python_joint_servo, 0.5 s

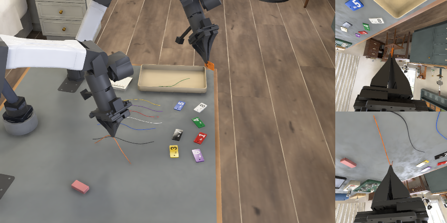R joints 48 18 93 63 114 75, 328 -50 78, 37 -20 -91, 48 88 0, 0. L joints -12 27 76 48 50 -48, 544 320 134, 51 -55 -67, 73 68 0, 2. Camera 639 -766 795, -16 75 -64, 98 21 1
right.servo_j([0.836, 0.308, 1.632, 1.095, 1.996, 1.315])
right.gripper.move(0.000)
left.servo_j([-0.216, 0.469, 1.325, 0.832, 0.871, -0.845])
left.gripper.move(0.002)

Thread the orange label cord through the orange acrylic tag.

right.servo_j([0.881, 0.206, 1.590, 1.098, 2.055, 0.993])
left.servo_j([-0.215, 0.451, 1.371, 0.809, 0.853, -0.802])
left.gripper.move(0.000)
